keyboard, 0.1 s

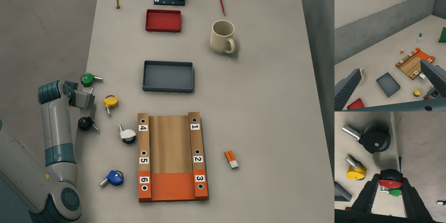R -229 1349 1020, 18 79 59, -96 1 29, 46. L -193 854 1223, 70 54 -46, -54 -1 -84, 128. Camera 1392, 3 81 58, 100 -3 0

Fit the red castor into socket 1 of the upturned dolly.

R> d9 r6 s2 k1 q3 l3 x10
